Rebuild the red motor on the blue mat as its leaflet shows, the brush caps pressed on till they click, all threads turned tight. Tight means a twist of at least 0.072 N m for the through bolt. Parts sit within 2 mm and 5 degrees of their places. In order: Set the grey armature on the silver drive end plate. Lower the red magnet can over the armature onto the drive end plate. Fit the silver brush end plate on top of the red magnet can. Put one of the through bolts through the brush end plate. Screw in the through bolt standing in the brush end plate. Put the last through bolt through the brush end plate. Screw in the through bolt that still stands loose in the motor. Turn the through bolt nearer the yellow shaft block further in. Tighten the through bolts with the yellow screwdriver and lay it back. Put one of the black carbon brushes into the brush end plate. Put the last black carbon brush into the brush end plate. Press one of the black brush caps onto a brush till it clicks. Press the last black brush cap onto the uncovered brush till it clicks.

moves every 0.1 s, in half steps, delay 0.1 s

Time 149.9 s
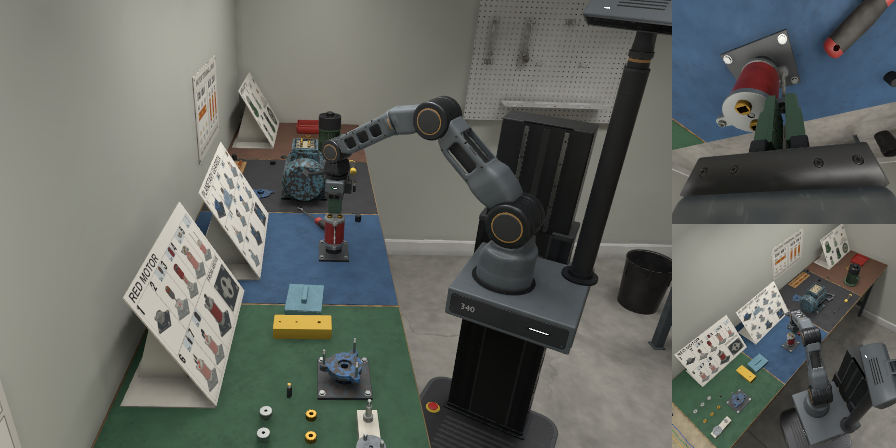C526 R505676631500600500531500595008e565587584

R501498498500524500500
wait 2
R501498498500500500510
R501498498500500500506
hold
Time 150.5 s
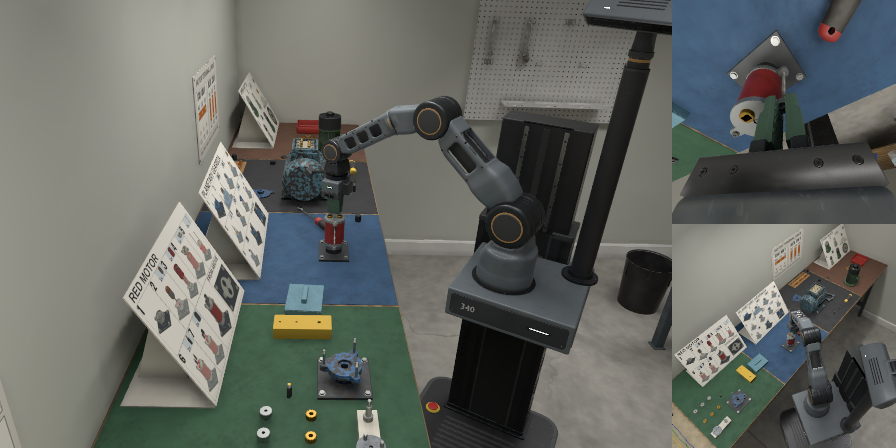C526 R505676631500600500541500591008e565587584

hold
hold
hold
R499500502500484500500
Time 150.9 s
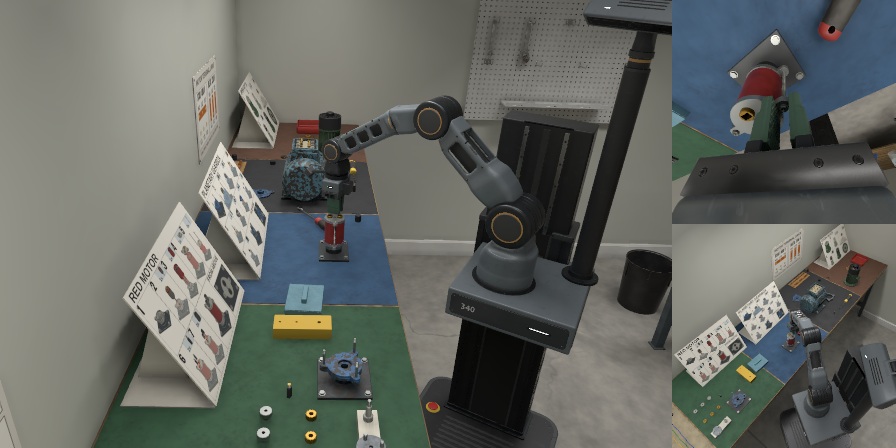C526 R505676631500600500541500591014e565587584

R500500500500444500500
R500500500500412500500
R500500500500400500500
R500500500500398500500
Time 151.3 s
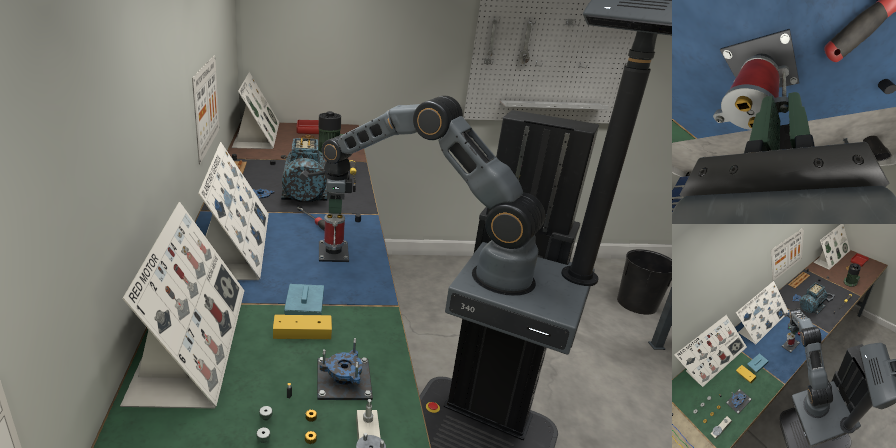C526 R505676631500600500475500597014e565587584

R500500500501398498500
R500500500501400498500
R500500500500400500500
R500500500498400499500
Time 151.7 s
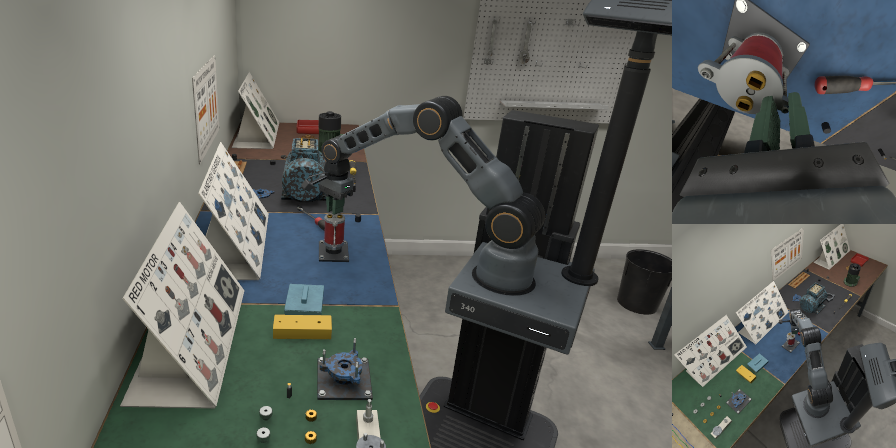C526 R505676631500600500420500560014e565587584

R500500500500398500500
R500500500500398500500
R500498500500400500500
R500500500500400500500
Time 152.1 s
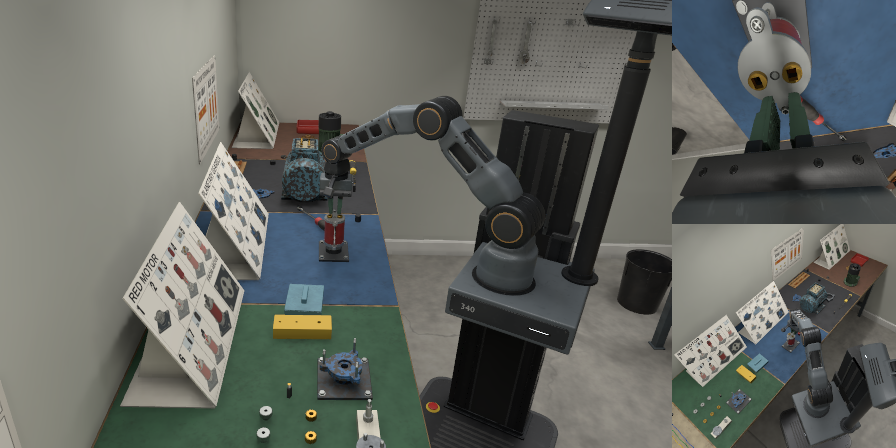C526 R505676631500600500401500487014e565587584

R500500500500400500500
R500500500500400500500
R500500500501398498500
R500500500501398498500
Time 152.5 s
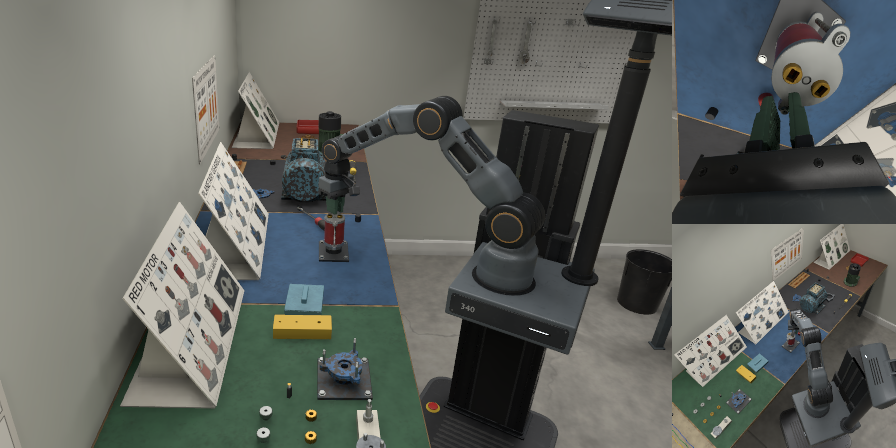C526 R505676631500600500447500415014e565587584

R500500500500400500500
R500500500500400500500
R501500498500400500500
R501500498500400500500
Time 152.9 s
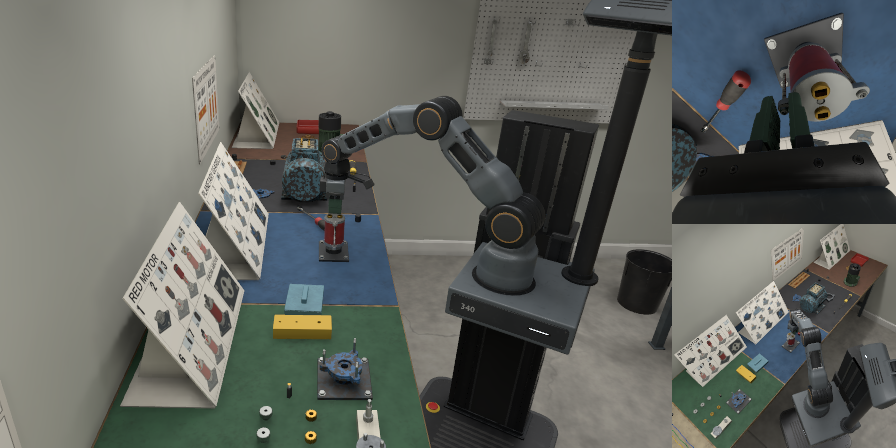C526 R505676631500600500511500401014e565587584

R500500500500398500500
R500500500500398500500
R500500500501400498500
R500498500501400498500
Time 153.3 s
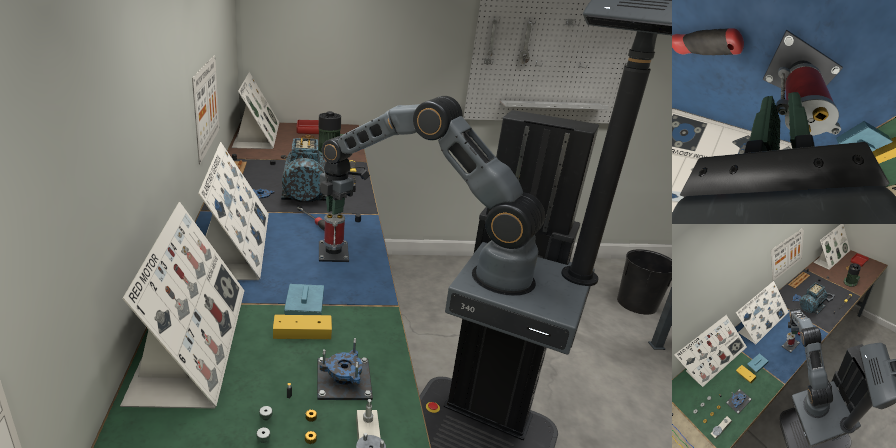C526 R505676631500600500578500437014e565587584

R500500500500400500500
R500500500500400500500
R500500500500398500500
R498500499500414500500
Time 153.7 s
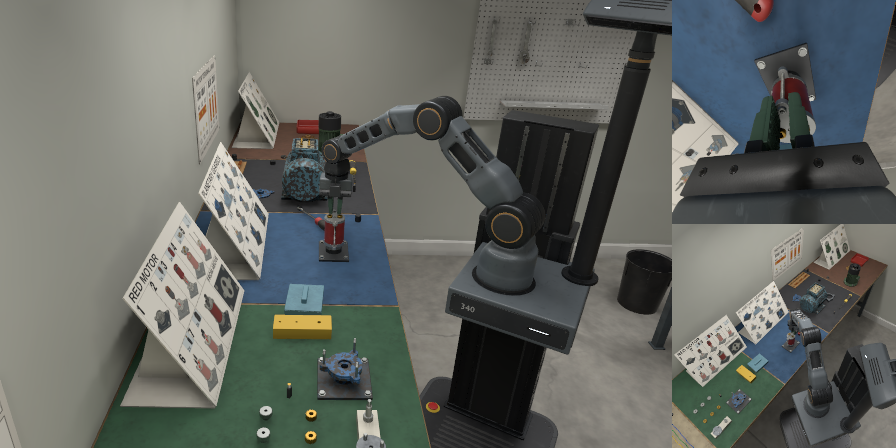C526 R505676631500600500600500510014e565587584

R500500500500456500500
R500500500500488500500
hold
R500500500500502500486
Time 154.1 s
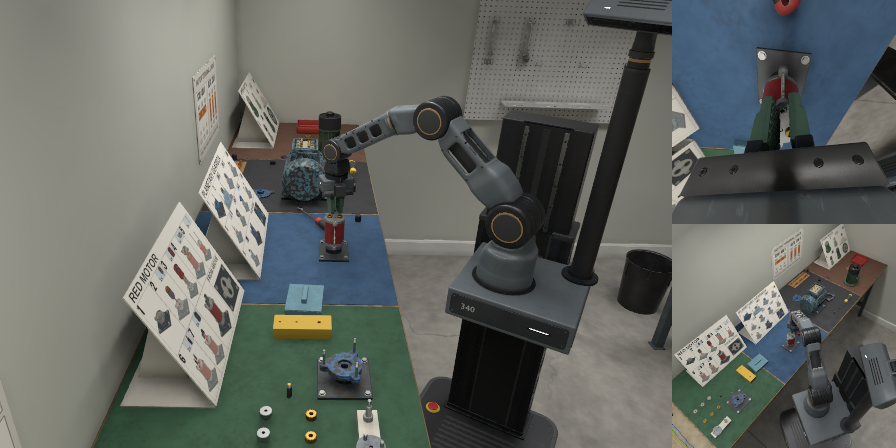C526 R505676631500600500596500530014e565587584

hold
R500498500500500500500
hold
hold
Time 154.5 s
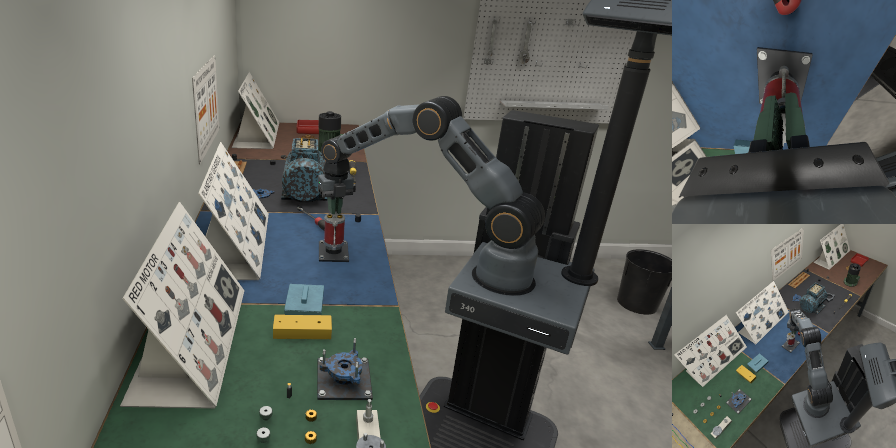C526 R504676631500600500596500529008e565587584

hold
R503498500500516500500
R503498500500556500500
R503498500500588500500
R503498500500600500500
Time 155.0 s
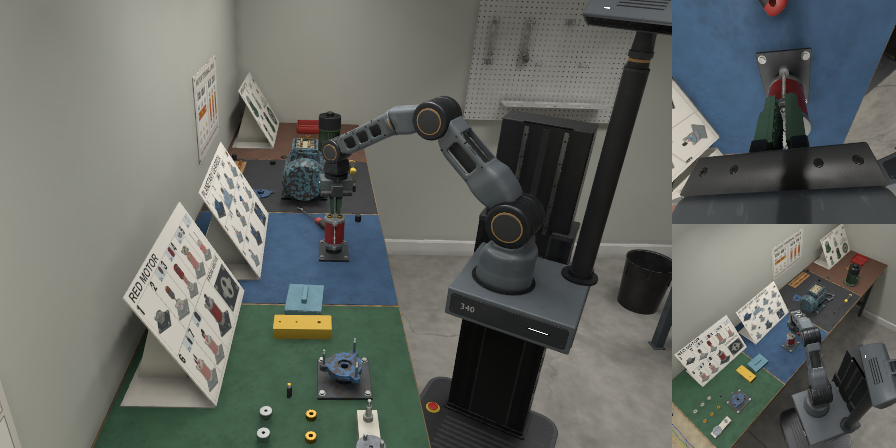C526 R504676631500600500598500483008e565587584

R503498500500602500500
R503498500500602500500
R503498500500602500500
R503498500500604500500
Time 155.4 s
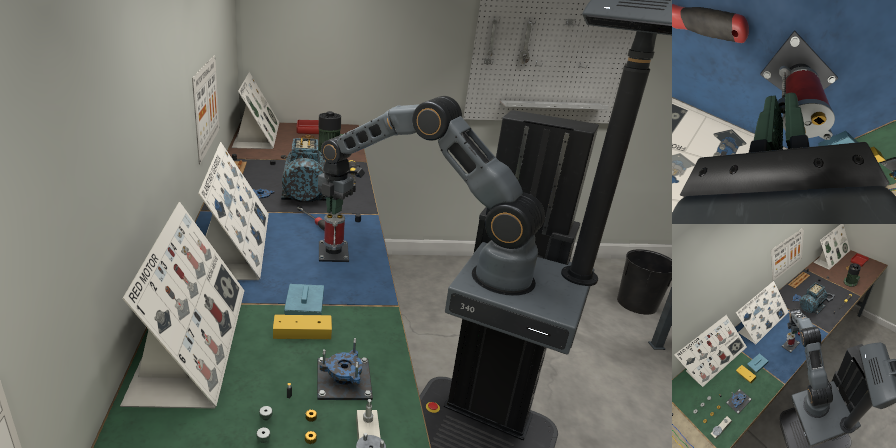C526 R504676631500600500566500425008e565587584

R504498498498602499500
R504498498498602499500
R504498498500602500500
R504498498500602500500
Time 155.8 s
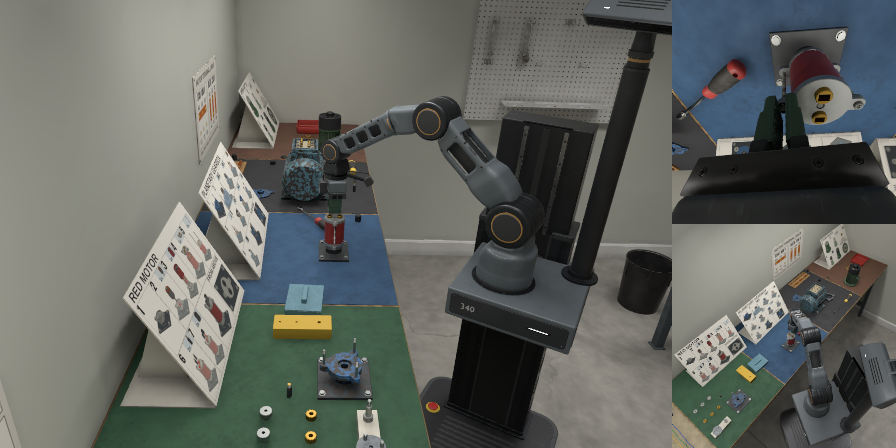C526 R504676631500600500494500400008e565587584

R504498498498602499500
R504498498498602499500
R504498498500602500500
R504498498500602500500
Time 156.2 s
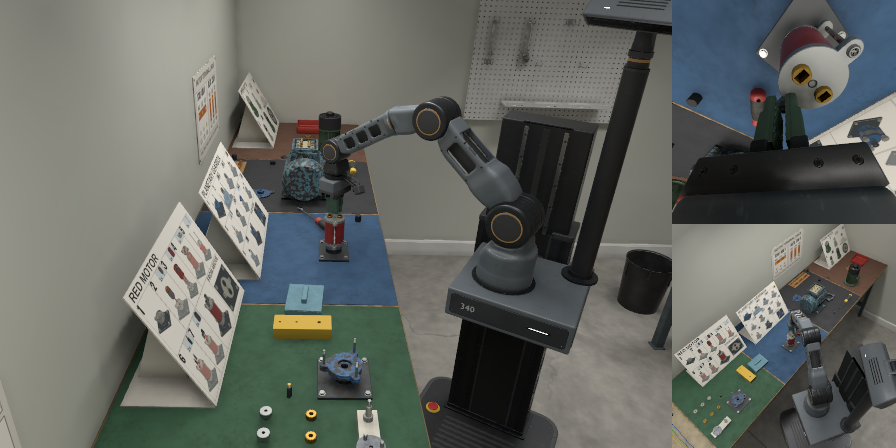C526 R504676631500600500426500433008e565587584

R504498498500602500500
R503498497499602502500
R503498497499602502500
R503498497498602499500
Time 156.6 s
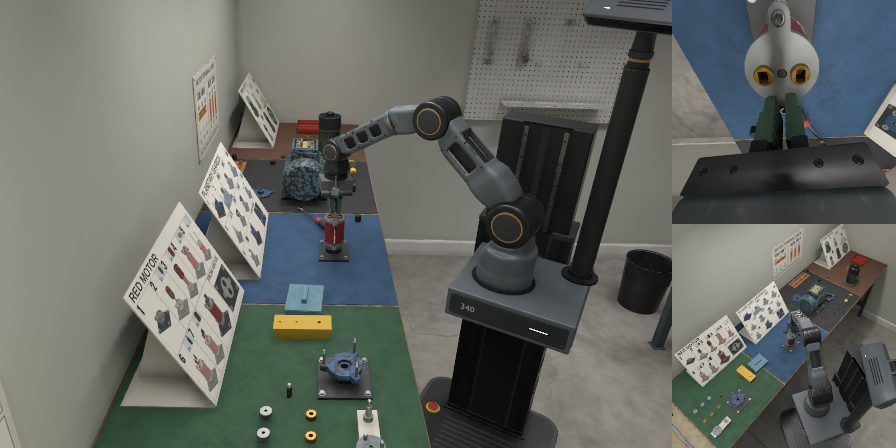C526 R504676631500600500400500504008e565587584

R503498497498602499500
R503498497500604500500
R503498497500602500500
R503498497499602502500
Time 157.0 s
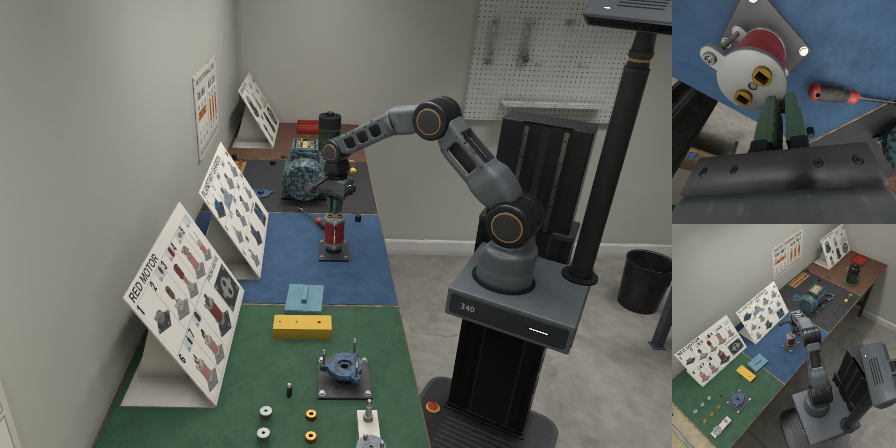C526 R505676631501600500432500573008e565587584

R503498497499602502500
R501498498500602500500
R501498498500602500500
R501498498500602500500
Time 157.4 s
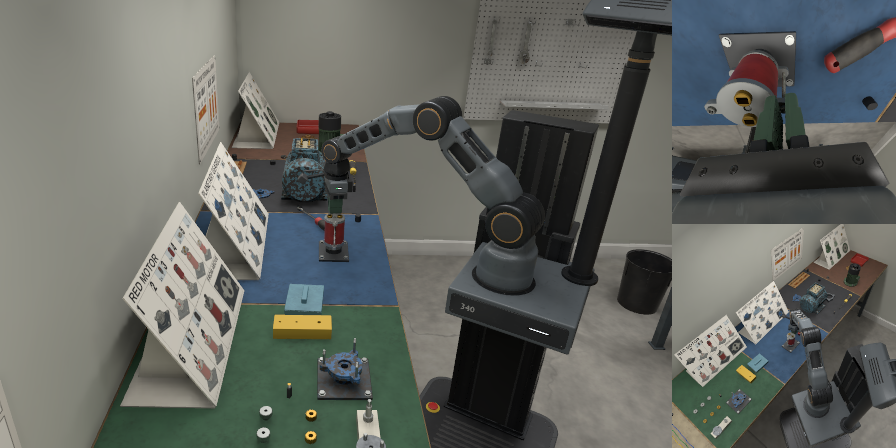C526 R505676631500600500503500600008e565587584

R501498498500586500500
R501498498500546500500
hold
hold
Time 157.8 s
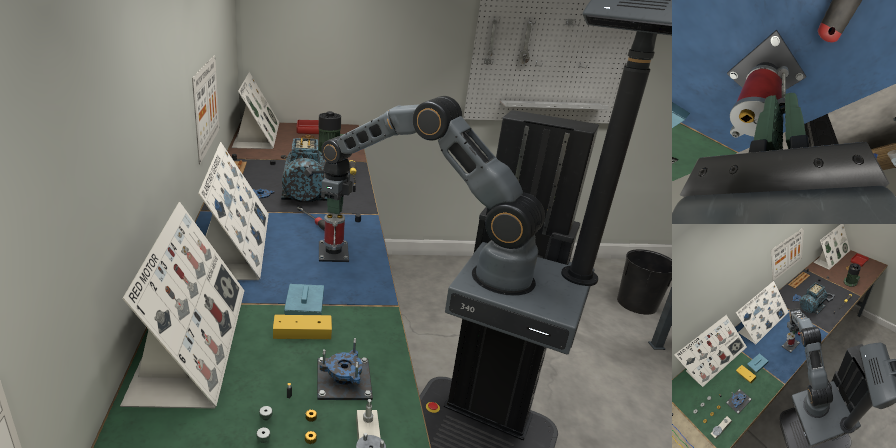C526 R505676631500600500542500591008e565587584

R501498498500500500510
R501498498500500500506
hold
hold
R500498500500496500500
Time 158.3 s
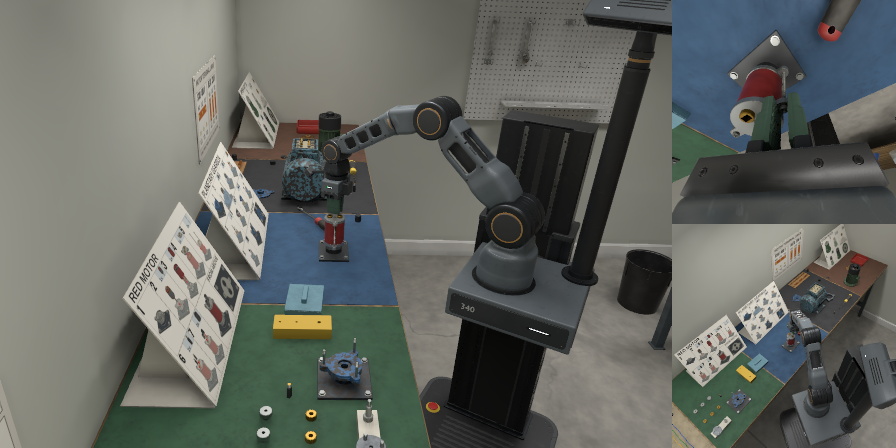C526 R505676631500600500542500591015e565587584

R500500500500464500500
R500500500500424500500
R500500500500404500500
R500500500500400500500
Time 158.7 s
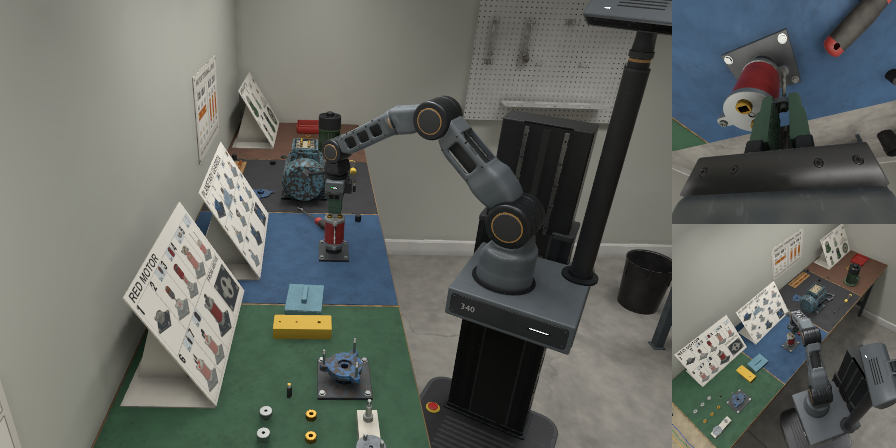C526 R505676631500600500495500600014e565587584

R500500500500398500500
R500498500500398500500
R500498500500400500500
R500500500501400498500
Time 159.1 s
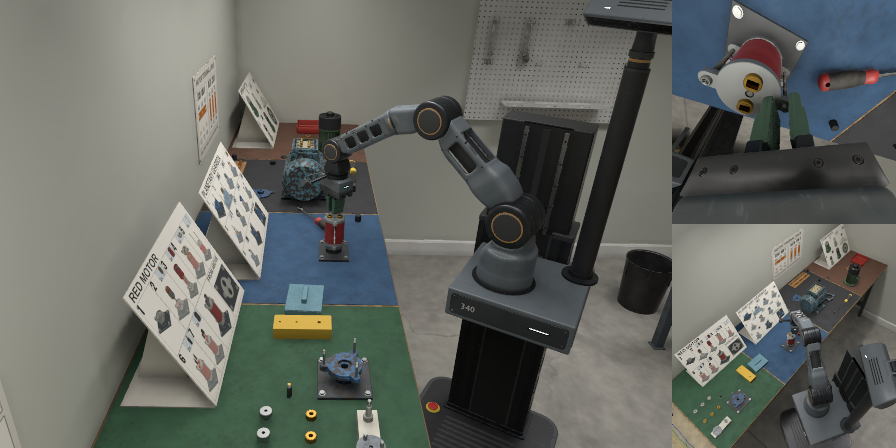C526 R505676631500600500426500568014e565587584

R500500500501398498500
R500500500500398500500
R500500500500400500500
R500500500500400500500
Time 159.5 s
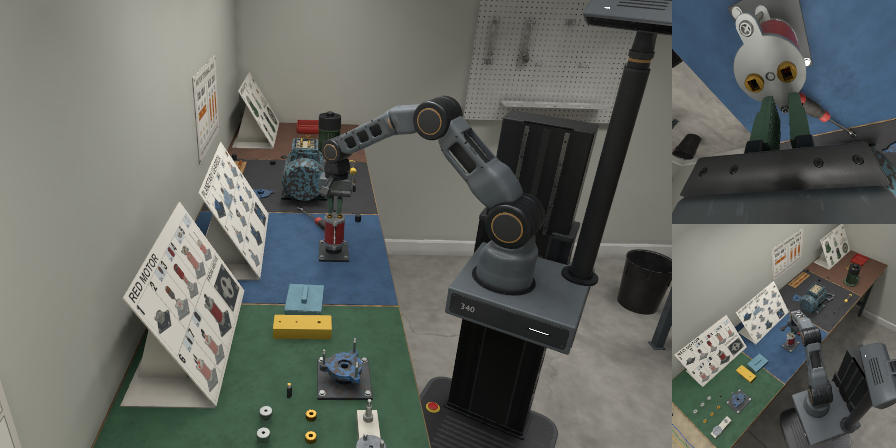C526 R505676631500600500401500487014e565587584

R500500500498398499500
R500500500500398500500
R500500500500400500500
R501500498501400498500
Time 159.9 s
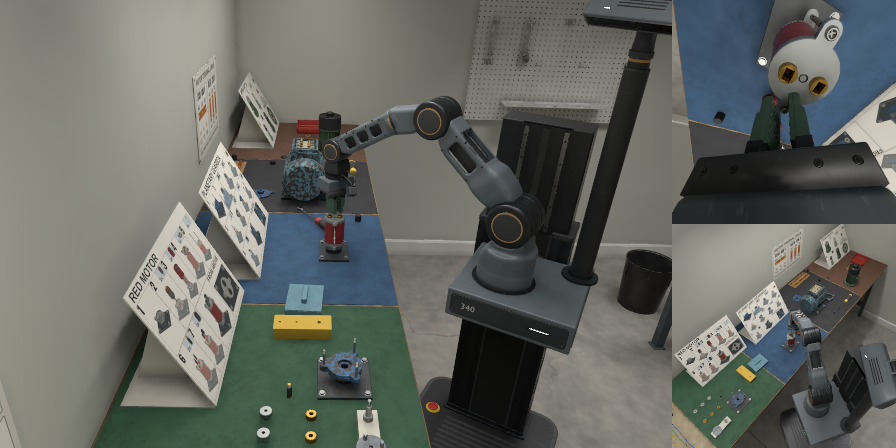C526 R505676631500600500431500427014e565587584

R500500500500400500500
R500498500500398500500
R500500500500398500500
R498500499500400500500
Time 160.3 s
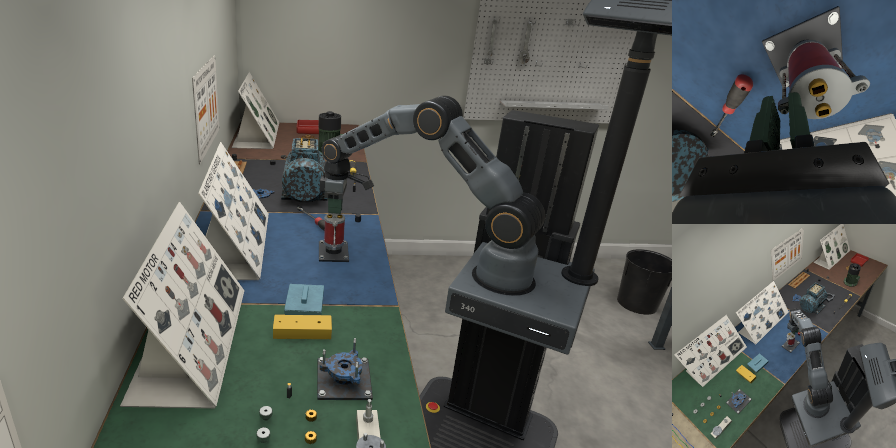C526 R505676631500600500511500401014e565587584

R500500500500400500500
R500500500501398498500
R500500500501398498500
R500500500500400500500
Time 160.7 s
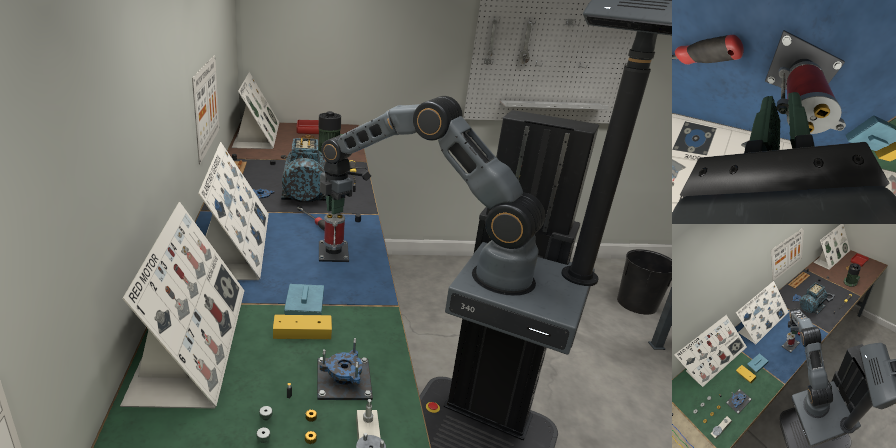C526 R505676631500600500578500438014e565587584

R500500500500400500500
R500500500500398500500
R500500500500398500500
R500500500500402500500
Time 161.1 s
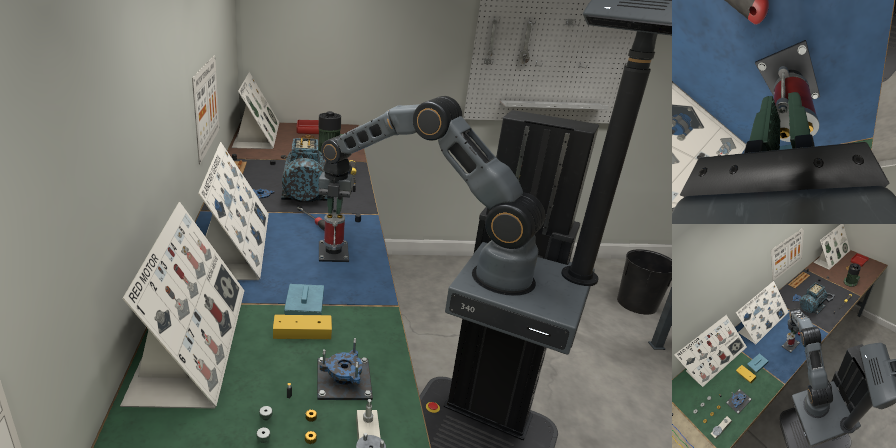C526 R505676631500600500599500510014e565587584

R500498500500434500500
hold
R500500500500496500500
R501500498500500500486
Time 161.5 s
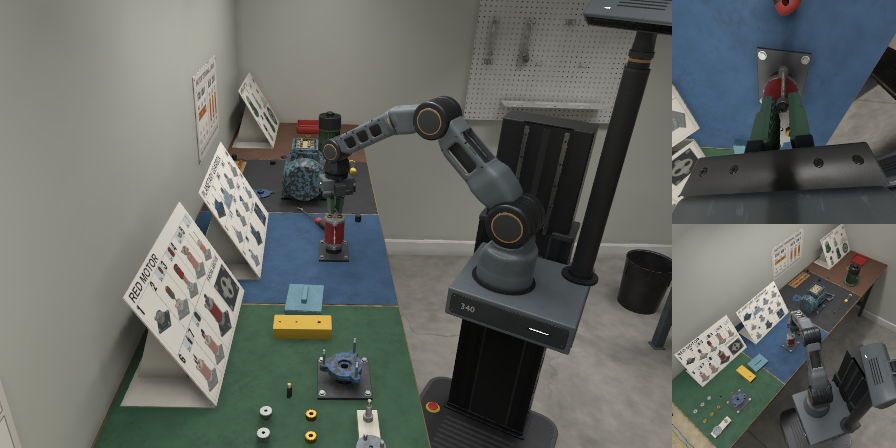C526 R505676631500600500595500530014e565587584

hold
R500500500
hold
R502500501500504500500
R502500501500536500500
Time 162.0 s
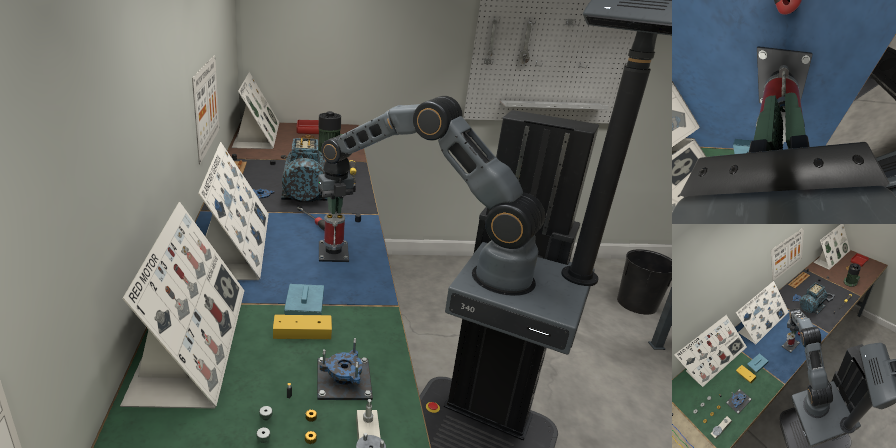C526 R504676630500600500596500529007e565587584

R502500501500576500500
R502500501500596500500
R502500501500600500500
R503500500500602500500
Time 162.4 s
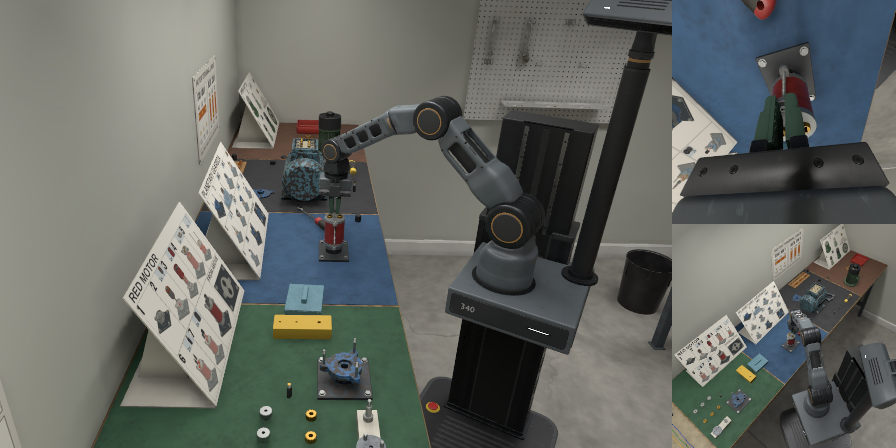C526 R504676630500600500593500465007e565587584

R504500501500602500500
R504500501498602499500
R504500501498602499500
R506500500498602499500
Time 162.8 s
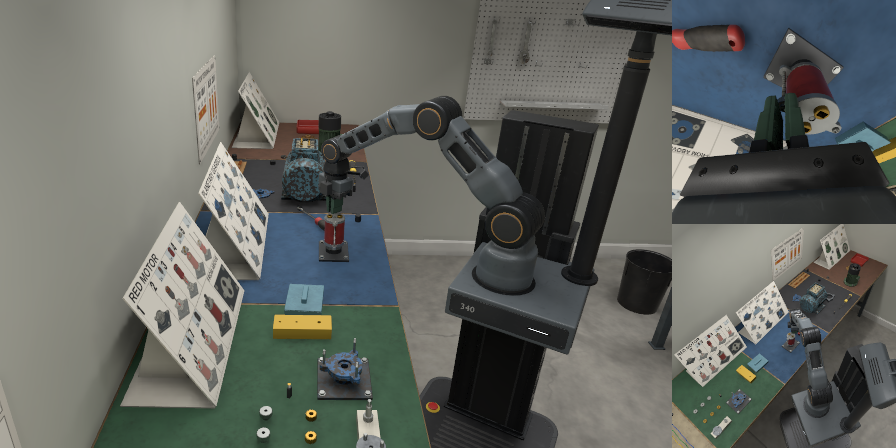C526 R504676631500600500550500414007e565587584

R506500500500604500500
R506500500500602500500
R506500500498602499500
R507500498498602499500
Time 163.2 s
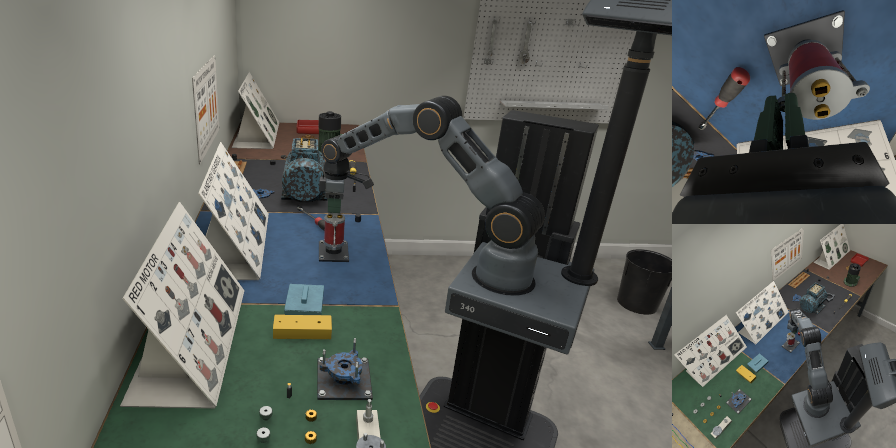C526 R504676631499600500475500403007e565587584

R505500497498602499500
R505500497498602499500
R505500497498602499500
R505500497498602499500
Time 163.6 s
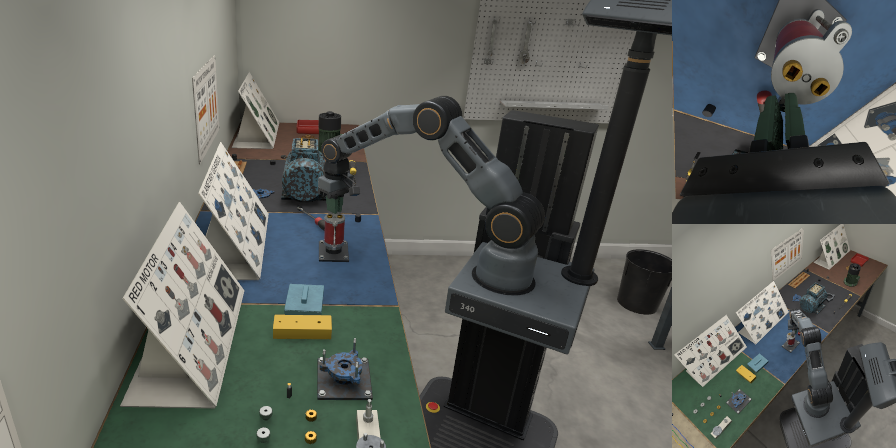C526 R504676631499600501414500448007e565587584

R504500495498602499500
R504500495497602500500
R504500495497602500500
R503500497498602499500
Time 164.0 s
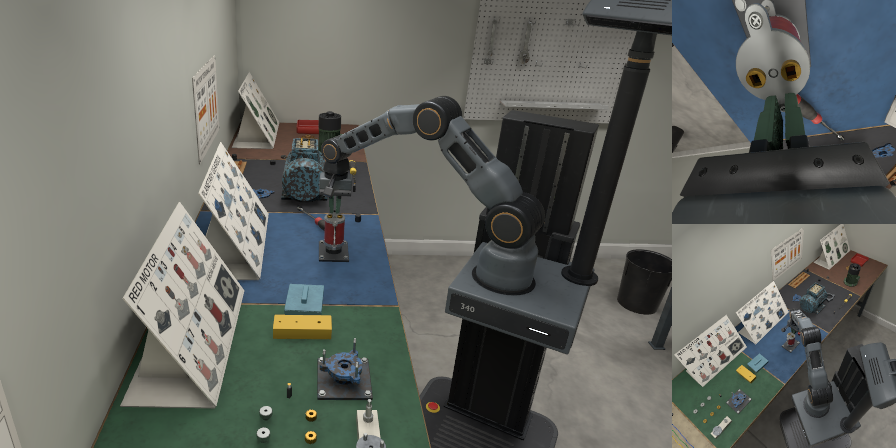C526 R504676631500600500405500532007e565587584

R503500497500602500500
R501500496500602500500
R501500496500602500500
R500500497500602500500
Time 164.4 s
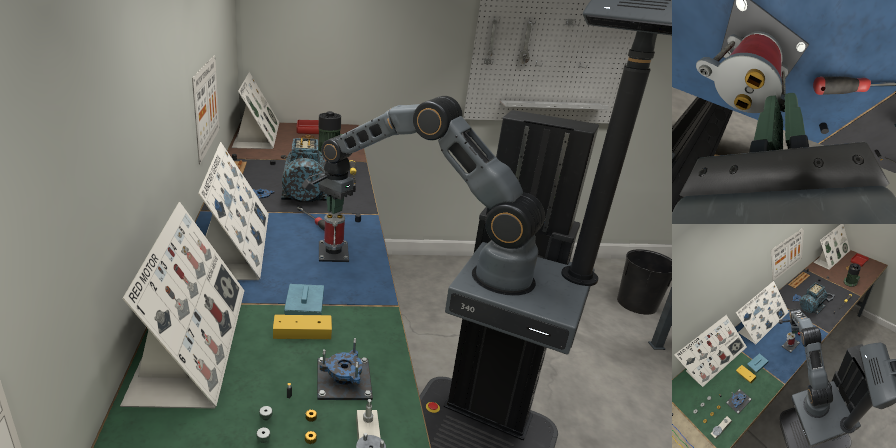C526 R505676631500600500455500589007e565587584

R500500497499602502500
R500500497499602502500
R500500497500598500500
R498500499500566500500
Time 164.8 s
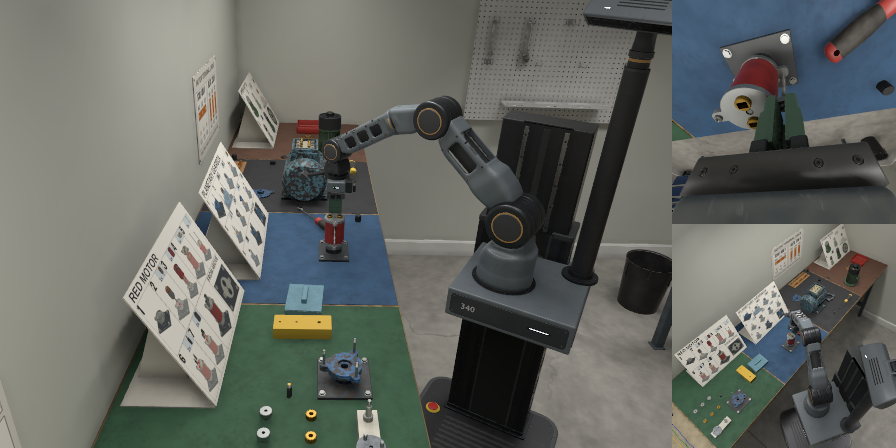C526 R505676631500600500530500595007e565587584

R500500500500526500500
hold
hold
R500500500500500500510
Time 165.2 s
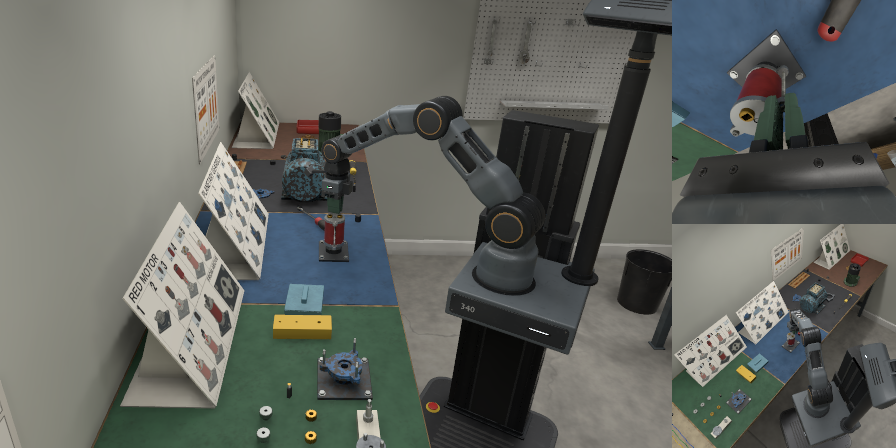C526 R505676631500600500541500591007e565587584

R500500500500500500506
hold
hold
R500500500500484500500
R500500500500444500500
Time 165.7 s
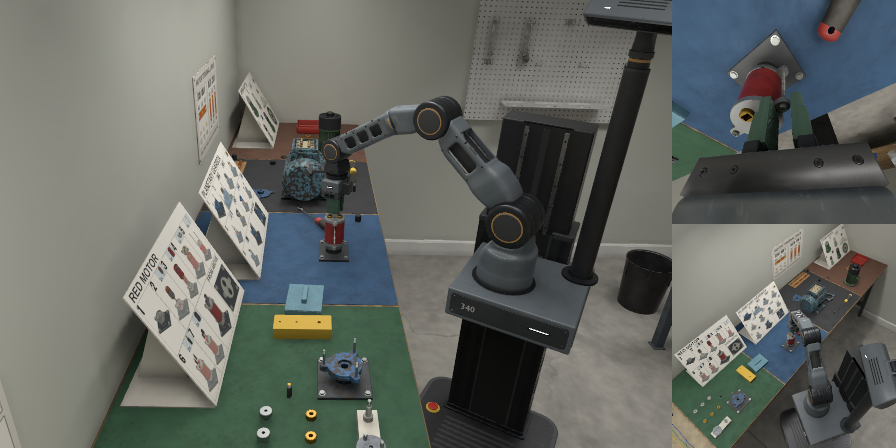C526 R505676631500600500540500592013e565587584

R500500500500410500500
R500500500500400500500
R500500500500400500500
R500500500500400500500
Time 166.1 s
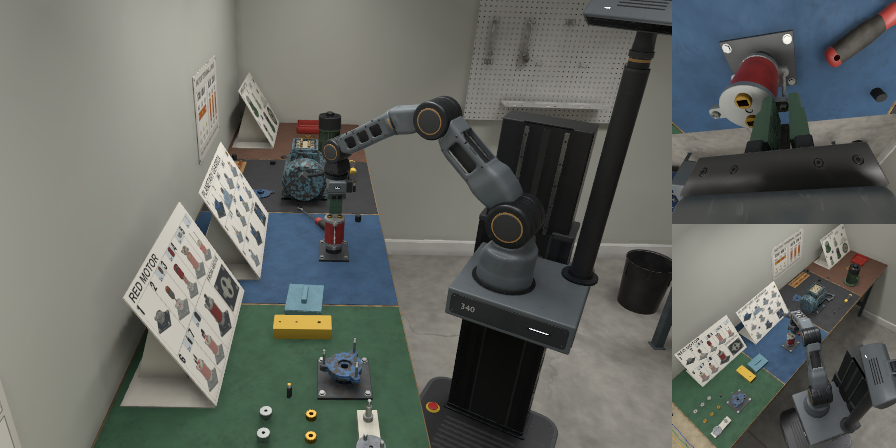C526 R505676631500600500466500594013e565587584

R500500500500398500500
R500500500500398500500
R500500500500400500500
R500500500501400498500
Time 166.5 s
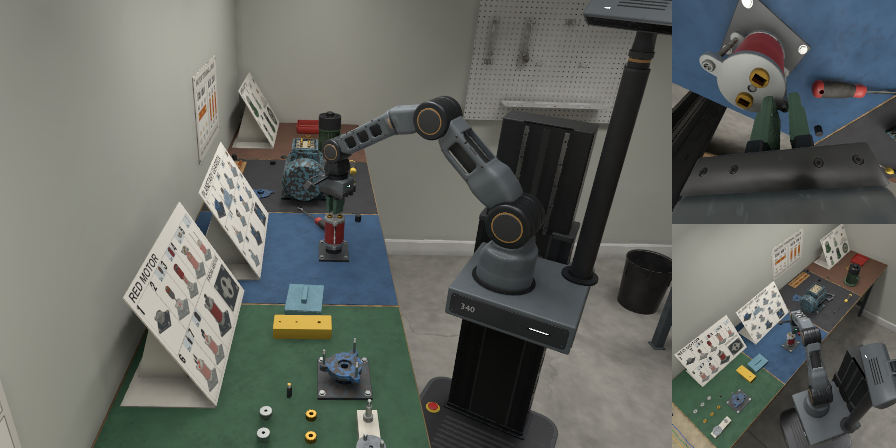C526 R505676631500600500414500552013e565587584

R500500500501398498500
R500500497500400500500
R500500500500400500500
R500498500500398500500
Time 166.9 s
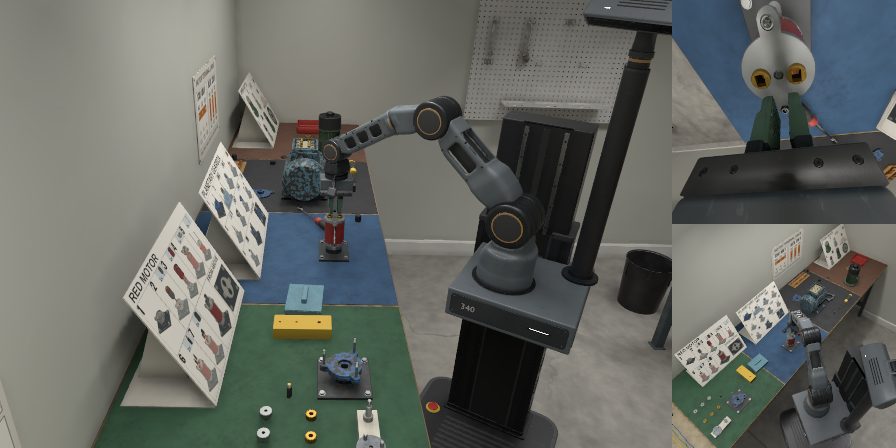C526 R505676631500600500405500468013e565587584

R500500500500398500500
R500500500500400500500
R500500500501400498500
R500500500501400498500
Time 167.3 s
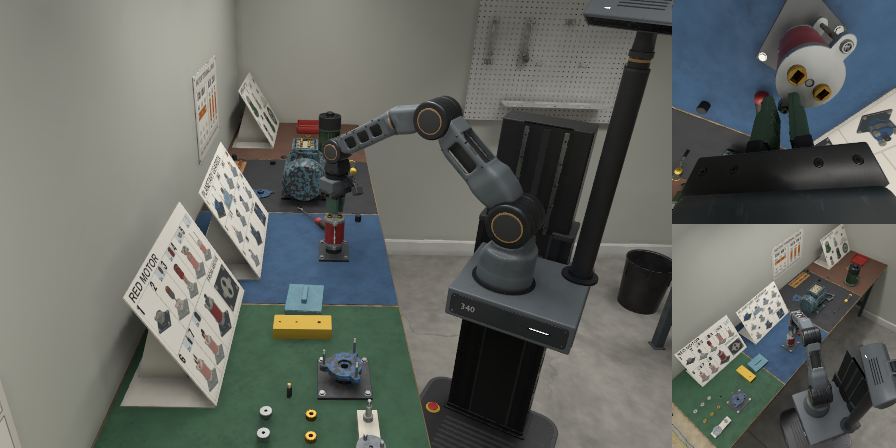C526 R505676631500600500447500415013e565587584

R500500500500400500500
R500500500500398500500
R500500500500398500500
R500500500500400500500
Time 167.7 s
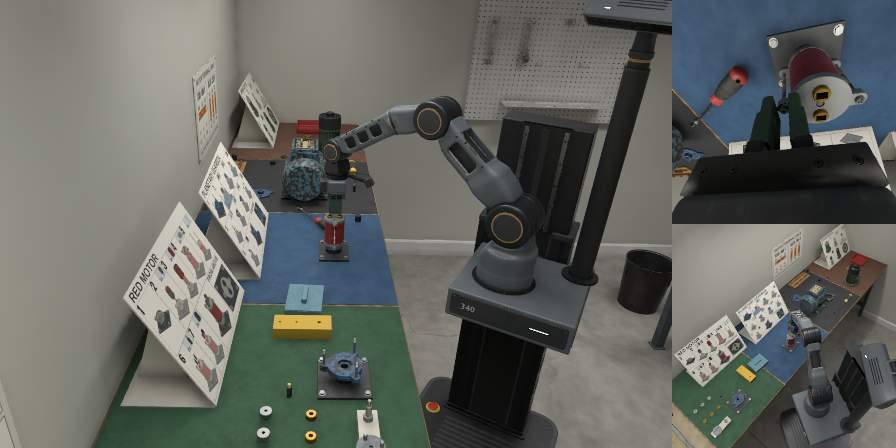C526 R505676631500600500522500402013e565587584

R500500500501400498500
R500500500501398498500
R501500498500398500500
R501500498500400500500
